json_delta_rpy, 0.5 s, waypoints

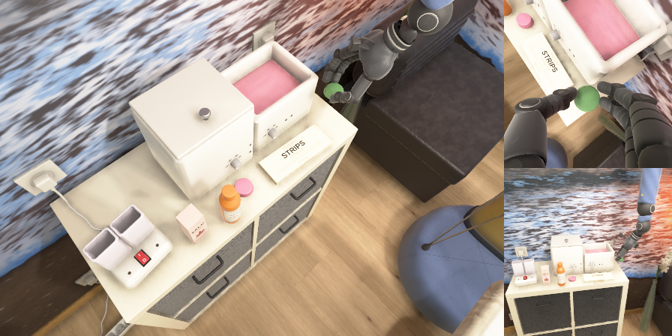R 361 -717 137, 31 -36 -88, -62 -78 10, 35, tips 0 -30 177, 15 25 177, -15 31 179. Camera 901 -437 802, -31 -33 -89, -75 66 2

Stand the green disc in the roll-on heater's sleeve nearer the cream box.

{"arm": {"position": {"x": 0.2, "y": -0.1, "z": 8.2}, "grip": 0.13, "thumb": {"thumb_x": 0.0, "thumb_y": 3.9, "thumb_z": -1.1}, "index": {"index_x": 0.0, "index_y": 0.1, "index_z": -0.1}, "middle": {"middle_x": 0.0, "middle_y": -6.4, "middle_z": -1.7}}}
